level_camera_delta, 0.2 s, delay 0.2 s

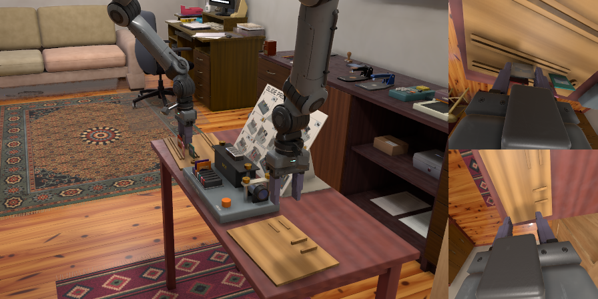R 157 546 996, 0 100 0, 92 0 39, 50. L -151 666 1694, 0 100 0, 47 0 -88, 49. Base. Camera 718, 0 39 92, 100 -1 0

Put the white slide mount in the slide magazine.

R500500500500500500500 L501469498500503500497 B500500500
